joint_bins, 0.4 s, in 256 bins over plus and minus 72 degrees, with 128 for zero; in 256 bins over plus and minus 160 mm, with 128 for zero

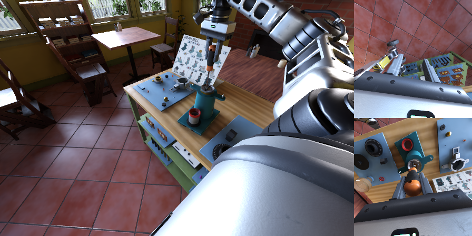R joints 99 77 -79 79 -92 110 93, 406 -520 1128, 0 -1 -100, 100 -3 0, 33. L joints 69 62 -68 124 -96 99 -60, 359 240 1004, -1 0 -100, 87 -50 -1, 52. Torso joints 469. Base. Head -42 47. Camera 99 -53 1341, 51 -46 -73, -67 -74 0

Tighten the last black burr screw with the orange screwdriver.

127 128 129 127 128 128 150 48 128 128 128 128 128 128 128 120 128 128 128 128 128 128
